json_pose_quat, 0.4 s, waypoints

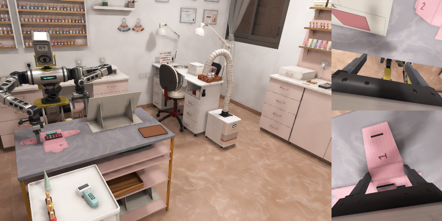R 542 -146 13, 1 0 -100, -100 -5 -1, 91. L 349 196 123, 0 0 -100, 1 -100 0, 106. Base. Camera 2180 -104 898, -78 47 -41, 49 87 6
{"right": {"position": [0.542, -0.146, 0.013], "rotation": [0.002, -0.724, 0.690, -0.004], "gripper": 0.091}, "left": {"position": [0.349, 0.196, 0.123], "rotation": [0.000, 1.000, 0.005, -0.001], "gripper": 0.106}, "base": [0.000, 0.000, 0.000]}

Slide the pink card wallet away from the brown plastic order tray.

{"right": {"position": [0.454, -0.153, 0.014], "rotation": [0.000, -0.723, 0.690, -0.001], "gripper": 0.087}}
